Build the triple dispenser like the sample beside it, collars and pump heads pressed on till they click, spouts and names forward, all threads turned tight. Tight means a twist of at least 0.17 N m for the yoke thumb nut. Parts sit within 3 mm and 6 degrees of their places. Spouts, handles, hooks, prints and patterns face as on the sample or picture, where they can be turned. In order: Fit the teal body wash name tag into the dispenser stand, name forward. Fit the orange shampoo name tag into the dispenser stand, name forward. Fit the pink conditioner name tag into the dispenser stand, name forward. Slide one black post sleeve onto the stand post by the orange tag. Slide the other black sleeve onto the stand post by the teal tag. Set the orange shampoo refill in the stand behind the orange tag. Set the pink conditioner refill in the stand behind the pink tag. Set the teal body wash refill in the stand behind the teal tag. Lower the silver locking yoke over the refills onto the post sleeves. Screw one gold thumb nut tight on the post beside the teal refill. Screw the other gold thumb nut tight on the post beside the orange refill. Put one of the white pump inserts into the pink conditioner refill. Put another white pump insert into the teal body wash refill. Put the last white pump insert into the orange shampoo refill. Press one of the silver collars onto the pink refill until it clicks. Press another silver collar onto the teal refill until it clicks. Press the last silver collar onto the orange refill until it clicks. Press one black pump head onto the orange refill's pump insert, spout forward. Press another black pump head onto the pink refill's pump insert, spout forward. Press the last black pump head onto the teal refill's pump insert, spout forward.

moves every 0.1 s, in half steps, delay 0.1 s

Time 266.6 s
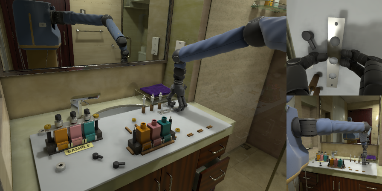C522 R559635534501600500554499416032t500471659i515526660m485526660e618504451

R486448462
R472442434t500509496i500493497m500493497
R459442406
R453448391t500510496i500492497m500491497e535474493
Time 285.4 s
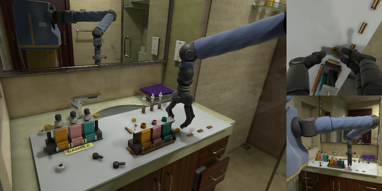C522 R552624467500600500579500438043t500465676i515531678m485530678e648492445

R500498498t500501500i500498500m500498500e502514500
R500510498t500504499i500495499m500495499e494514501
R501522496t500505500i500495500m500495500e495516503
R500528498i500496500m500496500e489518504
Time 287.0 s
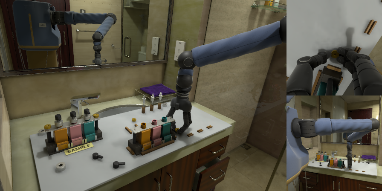C522 R552633467501600501579500438015t500480676i515518678m485518678e647500445

Rt500510496i500492497m500492497
Rt500508497i500493498m500493498
R499492496t500506498i500494498m500495498
R499474496500496500500
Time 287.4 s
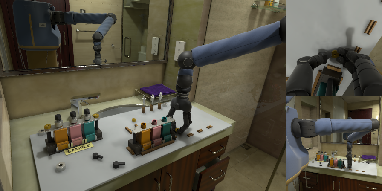C522 R552632467501600501579500438014t500481676i515517678m485517678e647500445

R499448496500488500500
R497414496500472498500
R492390489500454498500e509458494
R473386469500442498500e491450498
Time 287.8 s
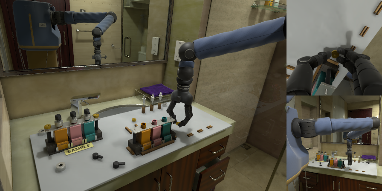C522 R551617466501600501589499455015t500480676i515517678m485517678e650494444

R454394452499438496500t500508497i500493498m500494498e470450504
R441418441499444496500t500509497m500493498e451456508
R441442442499454496500t500510496i500492497e447454509
R459474457497470496500e456462507
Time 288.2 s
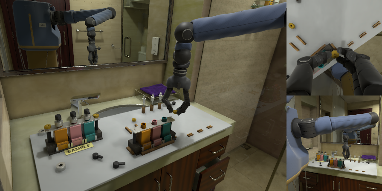C522 R541600456503600501600498493014t500481676i515517678m485517678e642483445

R477496476498484498500e472476504
R494504489t500509497m500492498e486490501
R499500496500498500500e498500500
Re498502500
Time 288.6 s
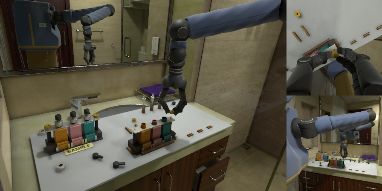C522 R538600453503600501600497500014t500481676i515517678m485517678e637479445

hold
Rt500507498i500495498m500495498
hold
hold
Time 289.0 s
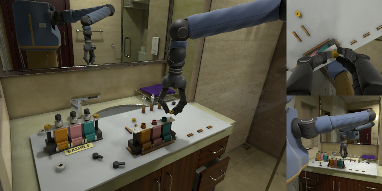C522 R538600453503600501600497500014t500480677i515517678m485517678e637479445

R501500496
R501504496
R500508498500502500500
R500512498
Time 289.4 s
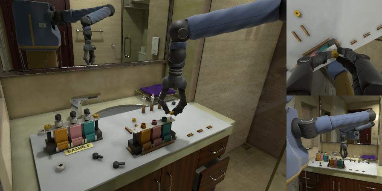C522 R538601453503600501600497500014t500480677i515517678m485517678e637480445

R499512496
R499510496500500502500
R500508498
R502508498
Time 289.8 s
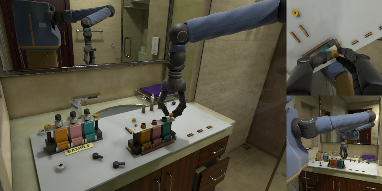C522 R538604453503600501600497500014t500480677i515517678m485517678e637482446

hold
R499500496
hold
hold
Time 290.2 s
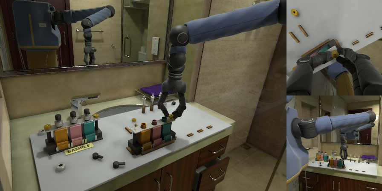C522 R538605453503600501600497500014t500480677i515517678m485517678e637482446

hold
R502500498
R502504498500506500500
R500504498500528502500
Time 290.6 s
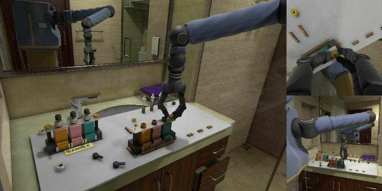C522 R538606453503600501600497498014t500480677i515517678m485517678e637483446

R500500498501554504500
R502498498501578504500t500508497i500494498m500494498e516514499
R502500498500590502500t500509496i500493498m500493497
R502500498500596500500t500510496
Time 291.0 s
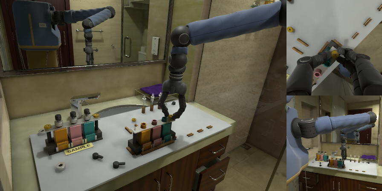C522 R538606454500600501587500450014t500481677i515517678m485517678e639485446

R502498498500596500500e506516501
R502498498500598500500i500493498m500493498
R502498498500596500500e506512501
R502498498500598500500
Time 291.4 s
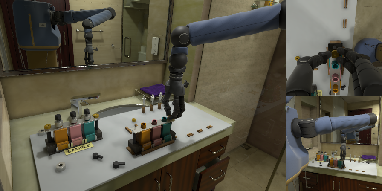C522 R539606454501600501534500406014t500481676i515517678m485517678e640487446

R504498497500598500500e502510500
R504500497500598500500
R503498495500598500500
R501498496500598500500e504512501
